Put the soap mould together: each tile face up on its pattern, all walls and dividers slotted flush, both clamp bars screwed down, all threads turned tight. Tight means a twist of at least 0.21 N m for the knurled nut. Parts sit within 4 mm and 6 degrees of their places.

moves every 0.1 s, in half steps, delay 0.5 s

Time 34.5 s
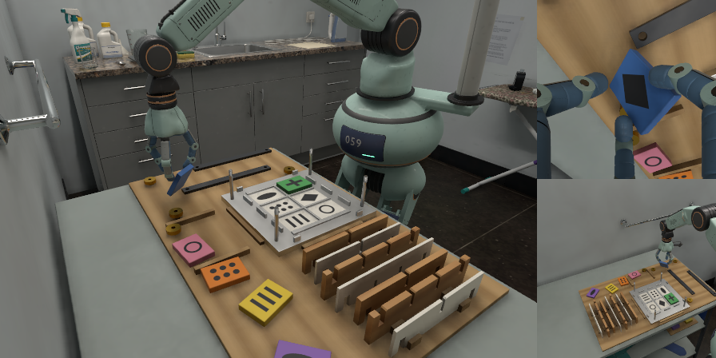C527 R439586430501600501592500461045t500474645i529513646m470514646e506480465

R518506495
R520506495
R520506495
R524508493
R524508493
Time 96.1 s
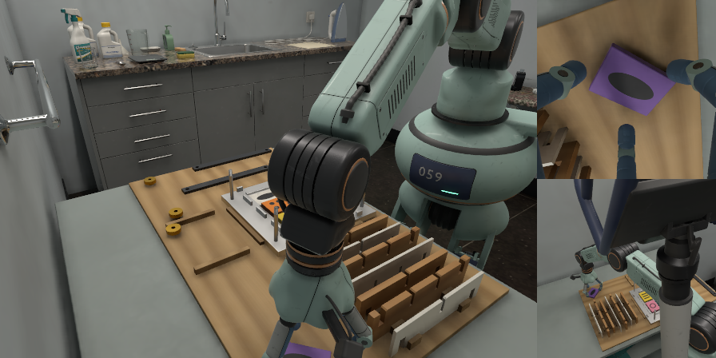C527 R507598321499600499403500525077t500454646i540523647m460523647e557497382

hold
hold
Rt500505500i495498500m504497500
hold
Ri495498500m504497500
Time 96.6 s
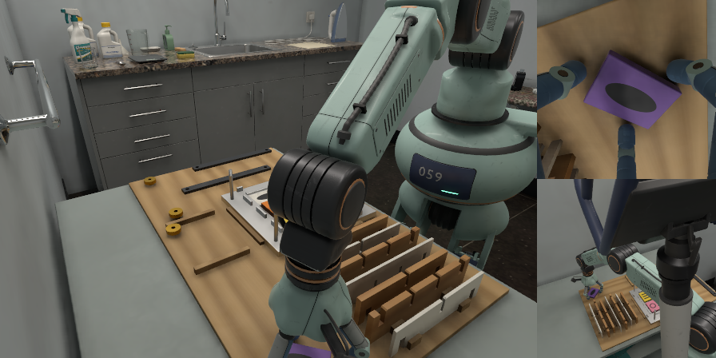C527 R507602321499600499403500525077t500454646i540523647m460523647e556500381

Rt500505500i495497500m505498500
Rt500505500i495497500m505498500
Ri495497500m505498500
Rt500505500i499499500m501500500
Rt500502500i496498499m503498499
Rt500505499i492495498m508495498
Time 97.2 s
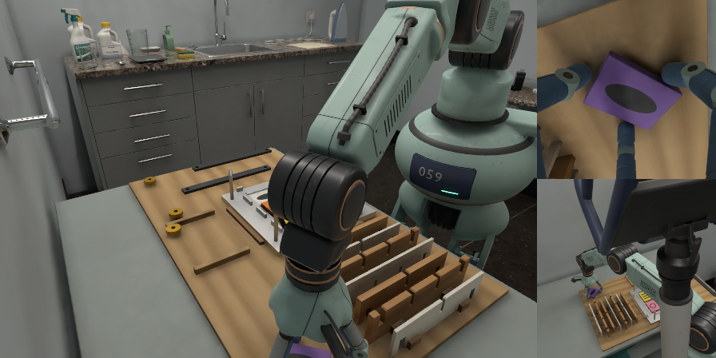C527 R507602321499600499403499525067t500459646i536521647m463521647e556500381

Rt500506498i488493496m512493497
R500490500i489494497m511494497
R500470502500502500500t500506498
R497452512500508500500i490496497
R495438528500516500500
R492432552500528498500m510496498
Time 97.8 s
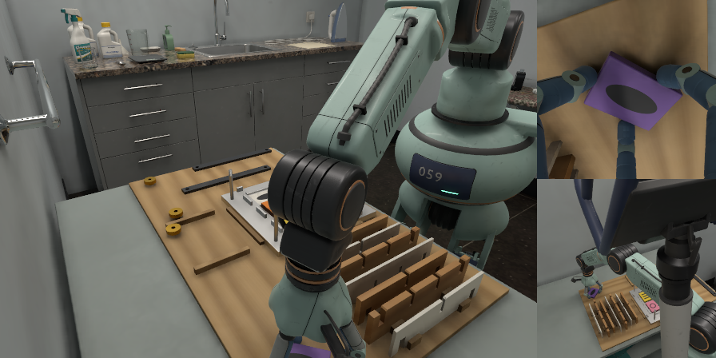C527 R507602321499600499403500525059t500464646i532518647m467519646e556500381

R489436574502542496500
R486444593504554496500
R485456601504560494500
R485466605502562494500
R483474607502564494500
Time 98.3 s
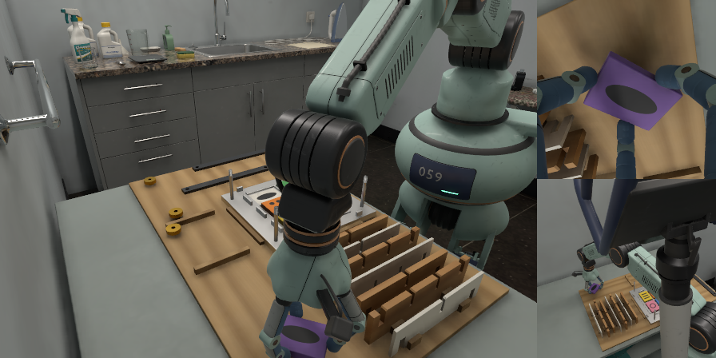C527 R506591325499600499406500534058t500464646i532518646m467518646e557491384

R483480611502568494500
R485486611500568494500
R483490611500570494500
R483494613500572494500
R483500611500570496500
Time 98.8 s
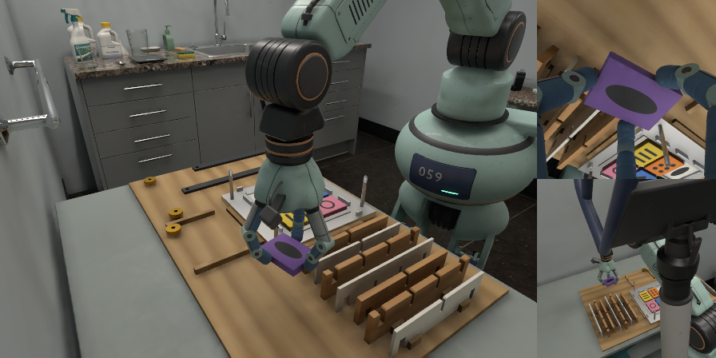C527 R503579351503600500436503577058t500464646i532518646m467518647e556470398

R483504613498572496500
R485510611498572496500
R485514609498570496500i489497498m511496497
R485520607498570496500
R485528603498568498500
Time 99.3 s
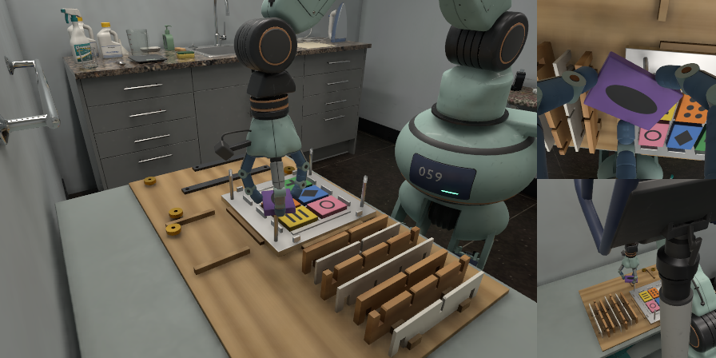C527 R498576382507600495498505600058t500464646i532518646m467518647e554459414

R488536592498560500500
R491538570498548500500
R494540550498534500500
R495542530500520500500
R497532514500508500500
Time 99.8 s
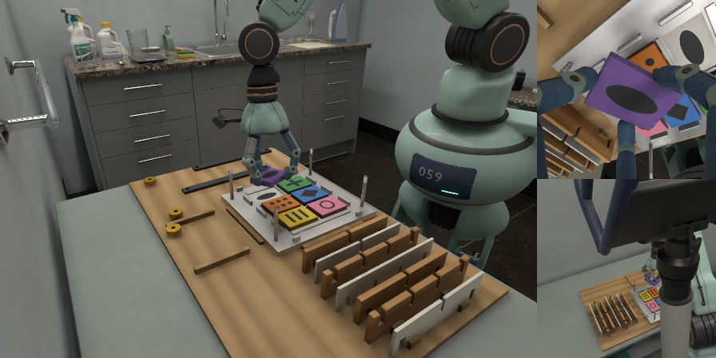C527 R494580412505599487562507578058t500464646i532519647m467519646e551455430

R500514504
hold
R500500498502500500500
R500500500
R500500500500500500500
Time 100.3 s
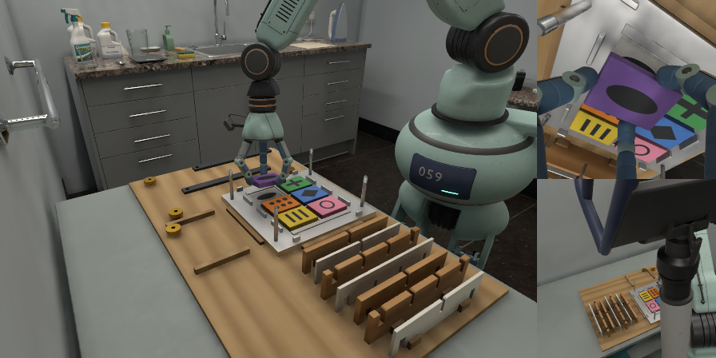C527 R492591427500599484585508552058t500464646i532519647m467519646e545458438

R500506500
R498520500502500500500
R496524500
R498522500
R500516500
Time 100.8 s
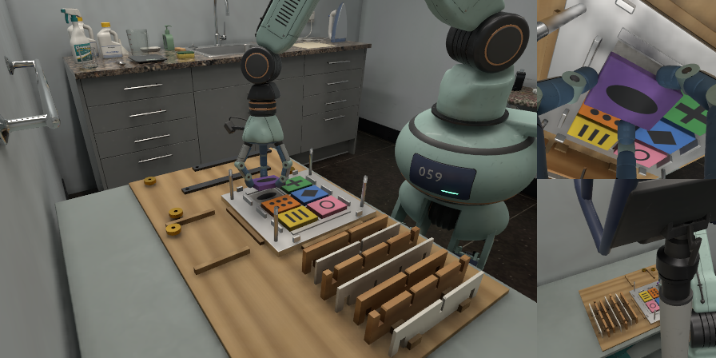C527 R492591427500599485585508552058t500464646i532519647m467519646e544460438

R500510500t500505499m512496497
R500506502
hold
R500502502500502500500
hold
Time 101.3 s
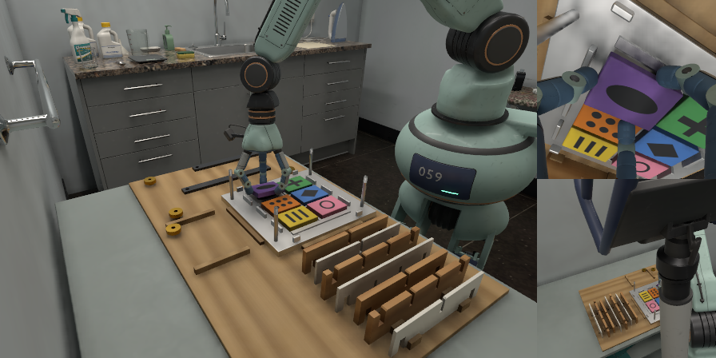C527 R492597427500599485585507552058t500464646i532519647m467519646e541463438

R500502500500500500500
hold
hold
Rt500502500i495498499m506498499
Rt500499500i499500500m501500500
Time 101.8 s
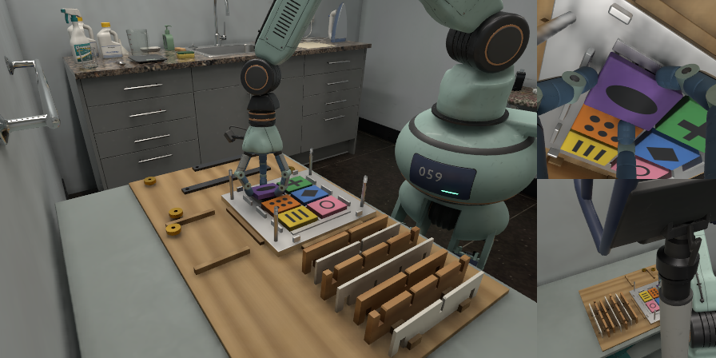C527 R492597428500599486586508551057t500464646i531518646m467519646e541463438

Rt500498500i502501500m498501500
Rt500496500i504502500m497502500
Rt500492500i508505500m494504500
Ri510505501m494505500
Ri510506501m494505500
Ri509505501m495504500
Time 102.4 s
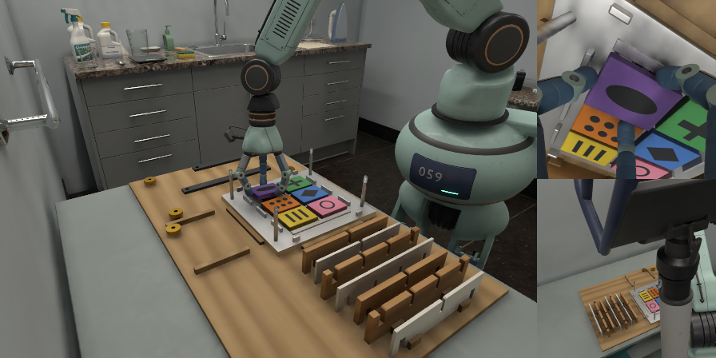C527 R492597428500599486585508551059t500464646i532519646m466519647e541463438

Rt500499501i509505501m499501500
Rm501499500
R500496500502500500500i508504501m502498500
R500484500506500500500
R500474498512500501500i499499500
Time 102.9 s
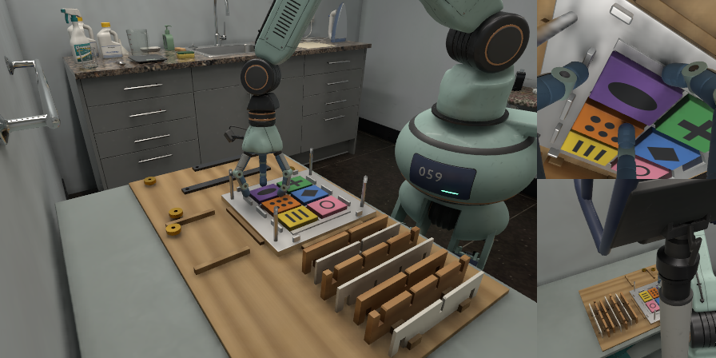C527 R492597428500599486585508551073t500455646i537521646m460523647e541463438

R500470498520500499500i496497500
R500476498520500499500i495497500
hold
hold
hold
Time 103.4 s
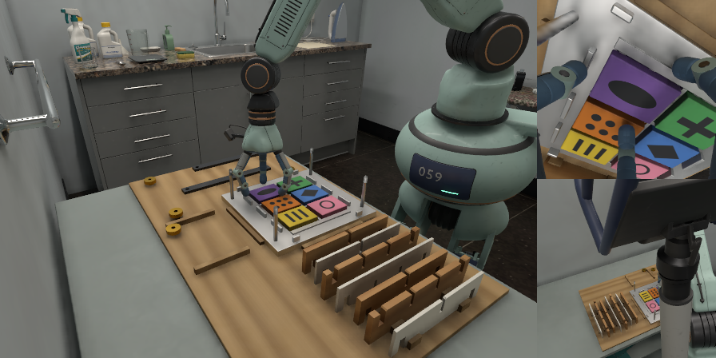C527 R492596428500599488585506552080t500454647i545526647m459524647e542462437

R500500500
R500496498t500506500i495497500m505497500
R504480496500498500500t500512500i489494500m510494500
R511462488500492500500t500512500i489494500m510494500
R525456469500478500500t500513500i489494500m511494500
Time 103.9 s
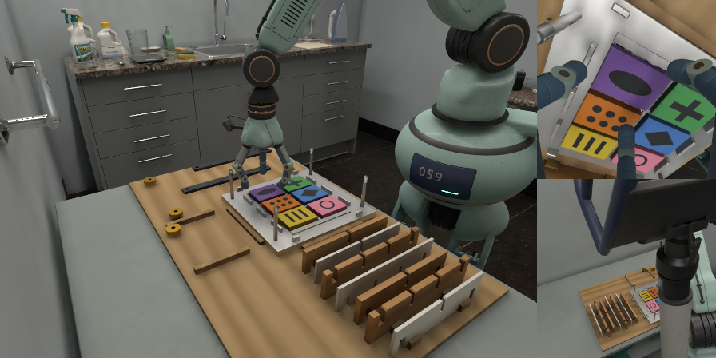C527 R492591428500600500586500552077t500454647i541523647m460523647e545460434

R540458450500464500500t500513500i489494500m511494500
R553466432500452500500t500506500i489494500m511494500
R564474421500442500500t500506500i494497500m505497500
R568484419500438500500i495497500m505497500
R568490415500436498500t500506498i496497498m504498498
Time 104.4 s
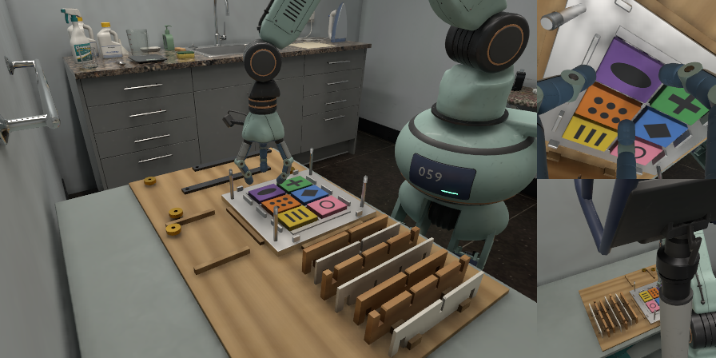C527 R493587427500600500584500554058t500464647i532519647m467519647e548457434

R566494417500436498500t500502500i498499500m502499500
R568498417498436498500
R568502415498436500500t500499500i501501500
R568508419500438500500
R566512419500438498500
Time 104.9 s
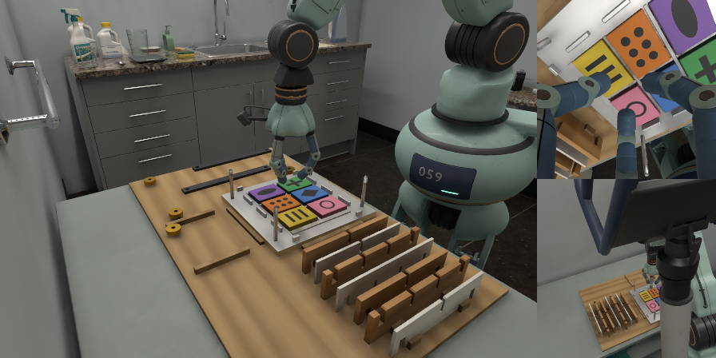C527 R508578408499600500550500586032t500477647i520512647m479512647e560448426

R561514425498442498500
R551518436498450498500
R542522448498458500500
R530524463498472500500
R519524475500482498500
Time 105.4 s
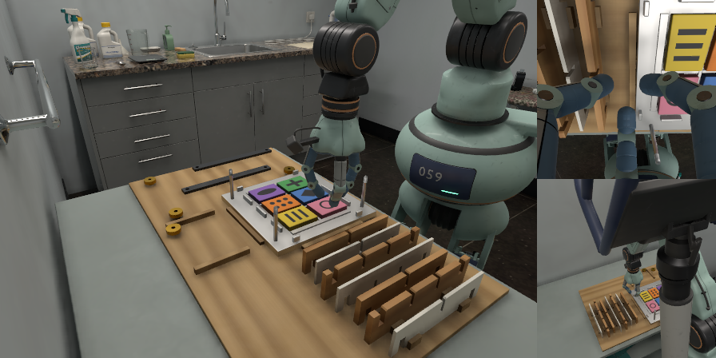C527 R526578385499600501492499600028t500479646i519511646m481511647e569446415

R509516488500492498500
hold
R500500500498500500500
hold
hold
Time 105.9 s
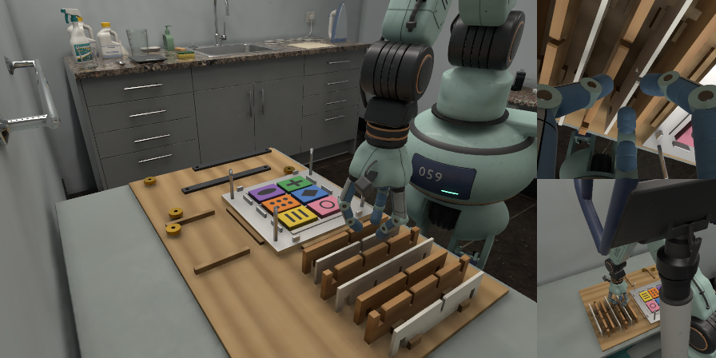C527 R539584368499600500450500587028t500478646i519511646m481511647e573450406

R498512500500500502500
R498526500498500502500
R498532500498500502500
R500528500
R500522500
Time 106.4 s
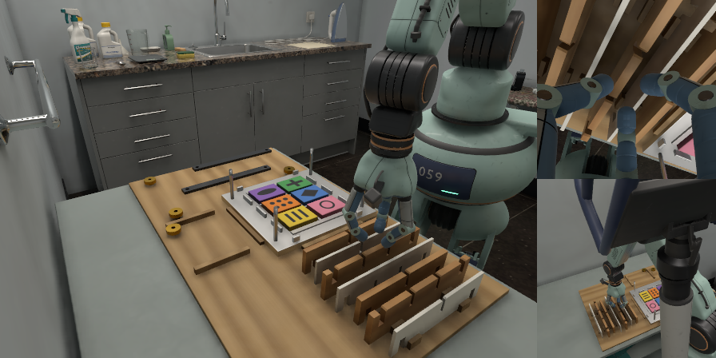C527 R540586367500600500447500585028t500478646i519511646m481511647e572451404

R500518500
hold
R500502500
hold
hold
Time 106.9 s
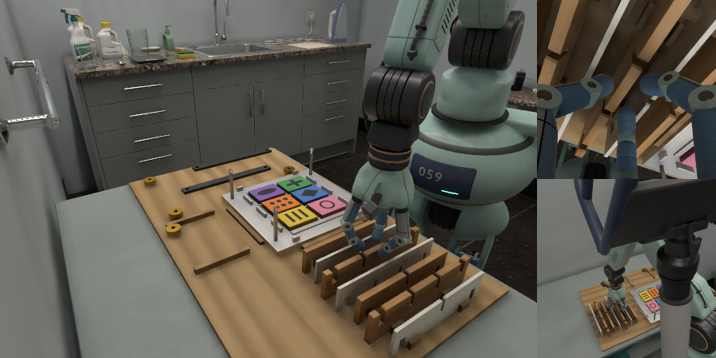C527 R540591367499600499447500585028t500478646i519511646m481511647e570454402

Rt500504500i496498500m505497500
hold
Rt500504500i496498500
Rt500504500i496498500m505497499
Rt500504500i496498500m505497499
Rt500504500i496497500m504497500
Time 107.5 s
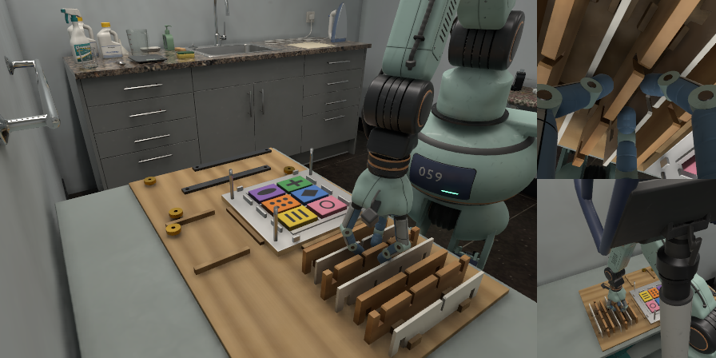C527 R540594367499600499447500585028t500479646i519511646m481511647e569456400

Rt500499500i496497500m499500500
Ri496497500m499500500
Ri495497500
Ri495496500
Rt500502499i498498498m501499499
